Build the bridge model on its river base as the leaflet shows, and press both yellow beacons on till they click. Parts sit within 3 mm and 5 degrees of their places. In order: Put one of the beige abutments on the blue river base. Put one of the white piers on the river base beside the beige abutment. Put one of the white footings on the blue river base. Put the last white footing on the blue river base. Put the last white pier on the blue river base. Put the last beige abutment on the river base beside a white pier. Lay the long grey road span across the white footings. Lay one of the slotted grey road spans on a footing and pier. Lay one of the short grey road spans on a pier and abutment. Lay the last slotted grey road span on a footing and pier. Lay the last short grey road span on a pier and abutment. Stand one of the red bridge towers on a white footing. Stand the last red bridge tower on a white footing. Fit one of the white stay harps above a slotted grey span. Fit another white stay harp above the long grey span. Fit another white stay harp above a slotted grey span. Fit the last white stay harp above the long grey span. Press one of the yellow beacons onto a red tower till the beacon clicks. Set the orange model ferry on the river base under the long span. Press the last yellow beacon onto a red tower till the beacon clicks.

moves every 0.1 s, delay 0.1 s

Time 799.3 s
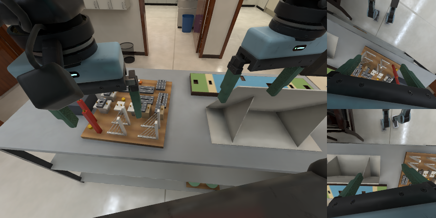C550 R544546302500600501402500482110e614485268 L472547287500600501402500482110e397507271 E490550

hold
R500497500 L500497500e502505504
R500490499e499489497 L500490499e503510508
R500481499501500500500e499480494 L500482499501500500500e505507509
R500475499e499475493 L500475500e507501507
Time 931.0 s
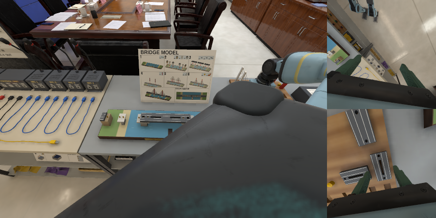C551 R623632378499600500400499509065e624541310 L394552243499600501422500438110e373525173 E462551

hold
R500503499501500499494
R500507499
R500512499500501499500
R499514501
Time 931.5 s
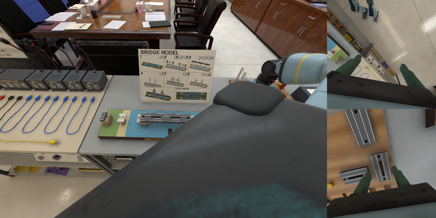C551 R623633378500600501400500509059e624541310 L394552243499600501422500438110e373525173 E462551

R499512500
R500509500
R500506500
R500504500
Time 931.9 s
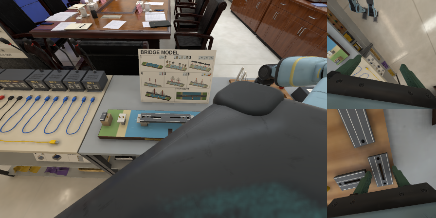C551 R623638378501600501401500510059e622542312 L394552243499600501422500438110e373525173 E462551

R500502500
R500501500
hold
hold
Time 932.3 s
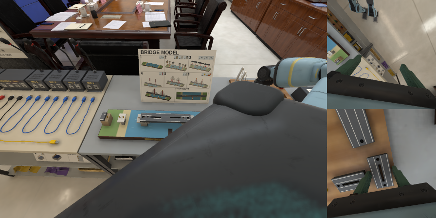C551 R622640378501600501401500510059e622543313 L394552243499600501422500438110e373525173 E462551

R500500500500500500460
R500500500500500500460
R500500500500500500460
R500500500500500500490
R500500500500500500490
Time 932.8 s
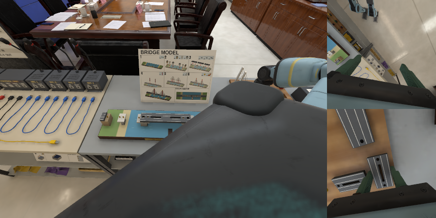C551 R622640378501600501401501510049e621543313 L394552243499600501422500438110e373525173 E462551

R500500500500500500490
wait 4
R500495500
R499490500
R498485500500499500500
R496481499
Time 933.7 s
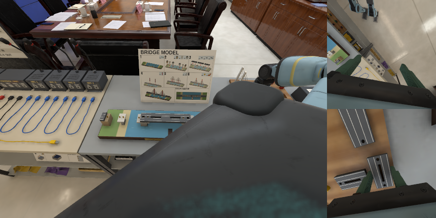C551 R622637378501600501400501510049e622542312 L394552243499600501422500438110e373525173 E462551

R491475498500497500500
R481471496500494500500
R465473493500490500500e507497487
R450478490500486500500e504499492
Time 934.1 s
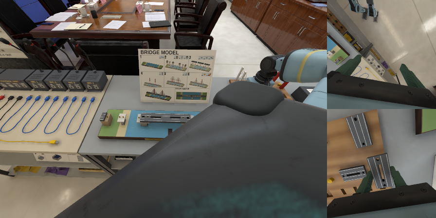C551 R616625376501600502400501503049e625540307 L394552243499600501422500438110e373525173 E462551

R442481489499484500500e500501500
R441484487499483500500
R440485488500483501500
R441487487499483501500 L500501500
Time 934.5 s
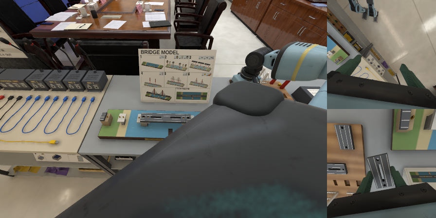C551 R591617371501600502402501478049e626539305 L394552242499600501422500438110e373525173 E462551

R440488488499483501500
R440490488500483500500
R439494487500483500500
R439497487500483500500
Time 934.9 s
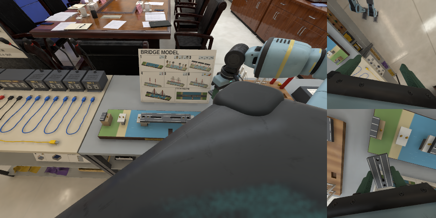C551 R564612365500600502411501454049e621540313 L394552242499600501422500438110e373525173 E462551

R439499488499482500500
R439499488499482501500
R439500488500483501500e463506533
R439500487500483500500
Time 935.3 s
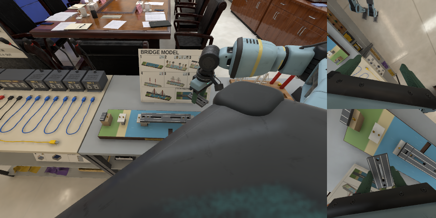C551 R537612359500600501427500432049e609544327 L394552242499600501422500438110e373525173 E462551

R439500488500483500500
R439502487500483501500
R440503487500482501500
R440502488500482500500
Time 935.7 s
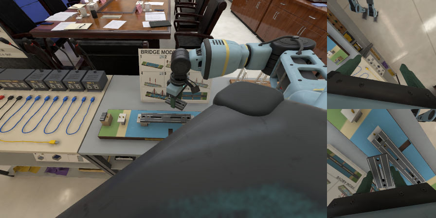C551 R510612354499600501448500415049e588546341 L394552242499600501422500438110e373525173 E462551

R439503488500483500500e442503516
R438503487500483500500
R439503487500483501500
R442505488500483501500
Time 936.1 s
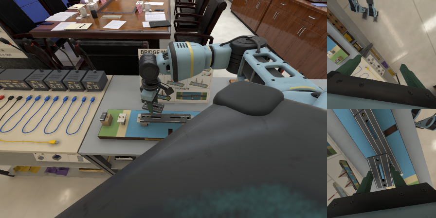C551 R482614348500600500472500404049e562549348 L394552242499600501422500438110e373525173 E462551

R449507490501485501500
R459509492501489500500e459504496
R473510494500493500500e472503496
R484509497500495501500
